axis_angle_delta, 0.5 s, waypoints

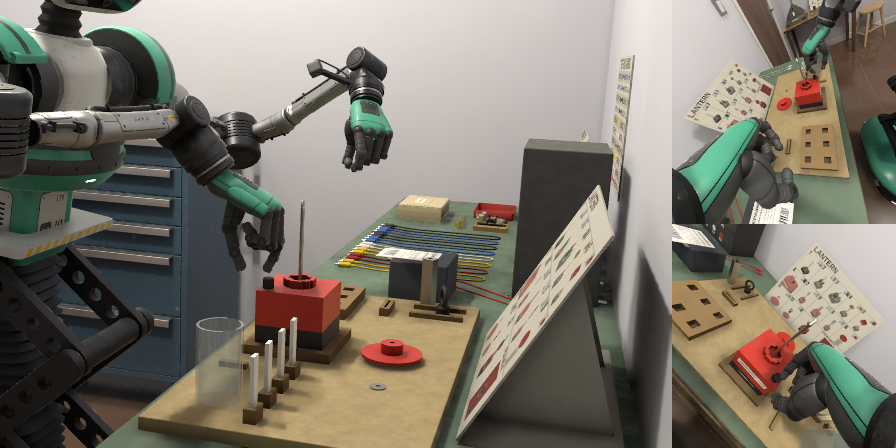R 414 -88 147, 0 0 -100, 97 25 0, 12, tips 15 28 124, 15 66 125, 6 44 74, -10 40 66, -21 39 59. L 466 283 236, -15 -8 -99, -46 89 0, 16, tips 17 -25 107, 17 -69 108, 6 -44 74, -10 -40 66, -21 -39 60. Base. Camera 800 -1215 438, -23 95 -19, 97 24 4

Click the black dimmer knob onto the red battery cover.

right position: 0.0 0.0 -2.0; rotation: 0.94 0.09 -0.33 0.3; gripper: 1.1; thumb: 0.1 0.1 0.0; index: 0.0 0.0 0.0; middle: 0.0 0.0 0.0; ring: 0.0 0.0 -0.1; little: 0.1 -0.1 -0.1
left position: 0.1 0.0 0.0; gripper: 1.6; thumb: 0.0 0.0 0.1; index: 0.0 0.1 0.0; middle: 0.0 0.0 0.0; ring: 0.0 0.0 0.0; little: 0.1 0.0 0.0
base: 0.0 0.0 0.0
